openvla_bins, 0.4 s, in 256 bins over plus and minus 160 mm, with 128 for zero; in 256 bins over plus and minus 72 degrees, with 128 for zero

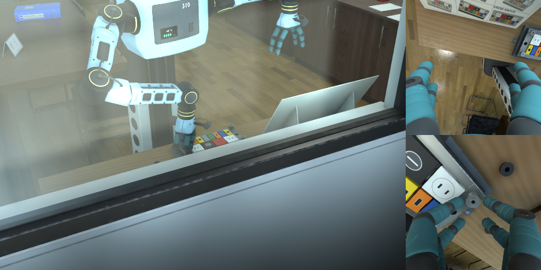R -66 48 1698, -6 85 52, -24 49 -84, 27, tips 19 -21 131, 19 21 131, -19 21 131, -19 -21 131. L 321 -338 1799, 3 86 51, -81 32 -50, 112, tips 19 66 131, 19 -66 131, -19 -66 131, -19 66 131. Base. Camera 966, -3 -86 -51

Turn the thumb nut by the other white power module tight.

132 133 118 126 55 85 61 128 128 128 128 128 128 128 128 128 128 128 128 128 128 128 128 128 128 255 128 128 128 128 128 128 128 128 128 128 128 128 128 128 128
